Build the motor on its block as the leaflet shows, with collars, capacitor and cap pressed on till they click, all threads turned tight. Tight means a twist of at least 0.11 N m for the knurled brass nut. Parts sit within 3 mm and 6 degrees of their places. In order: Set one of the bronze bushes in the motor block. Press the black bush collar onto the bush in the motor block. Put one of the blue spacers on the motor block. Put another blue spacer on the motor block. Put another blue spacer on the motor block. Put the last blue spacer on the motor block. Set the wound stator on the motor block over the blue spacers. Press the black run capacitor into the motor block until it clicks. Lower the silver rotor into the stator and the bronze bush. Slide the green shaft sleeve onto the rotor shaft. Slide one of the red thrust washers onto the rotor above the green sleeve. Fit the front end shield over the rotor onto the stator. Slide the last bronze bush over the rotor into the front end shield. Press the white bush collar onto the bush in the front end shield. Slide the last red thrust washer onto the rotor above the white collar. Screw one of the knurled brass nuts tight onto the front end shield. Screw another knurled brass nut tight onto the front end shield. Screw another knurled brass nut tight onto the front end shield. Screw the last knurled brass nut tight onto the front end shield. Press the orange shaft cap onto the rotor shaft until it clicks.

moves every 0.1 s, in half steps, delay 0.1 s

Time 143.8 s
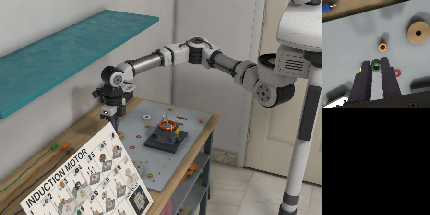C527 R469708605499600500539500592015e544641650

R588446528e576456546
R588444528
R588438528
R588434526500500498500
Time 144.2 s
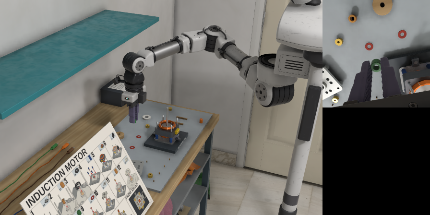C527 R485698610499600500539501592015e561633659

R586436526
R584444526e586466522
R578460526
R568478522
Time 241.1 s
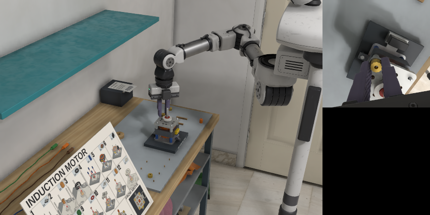C527 R508704626500600500597500526016e587636669

R500500500500502500500
R500500500500512500500
R500500500500524500500
R500500500500532500500
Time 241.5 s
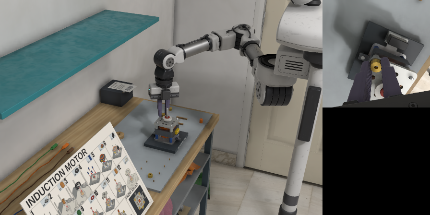C527 R508704626500600500599500515016e587636669

R500500500500534500500e500490498
R500500500500532500500
R500500500500530500500
R500500500500520500500
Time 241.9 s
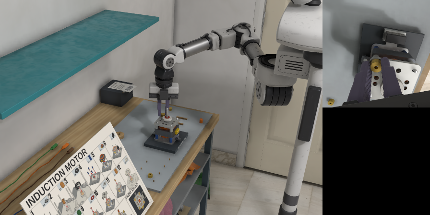C527 R508704626500600500600500495016e587634668

hold
hold
R500500500500512500500
R500500500500522500500
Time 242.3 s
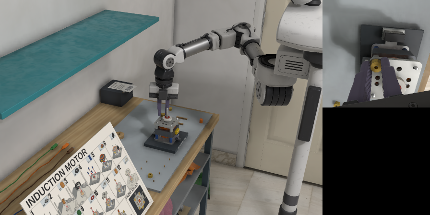C527 R508704626500600500599500486016e587634668

R500500500500526500500
R500500500500524500500e500490498
R500500500500516500500
hold
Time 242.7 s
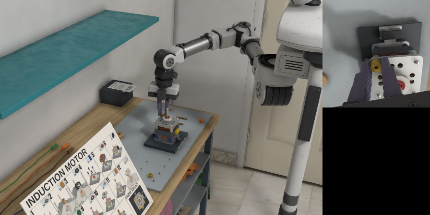C527 R508704626500600500596500473016e587632668

hold
R500500500498518500500
R500500500498534500500
R500500500500542500500
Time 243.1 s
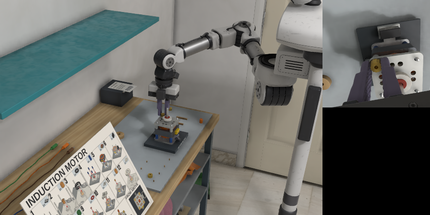C527 R508704626500600500592500461016e587632668

R500500500500540500500
R500500500500526500500
hold
hold
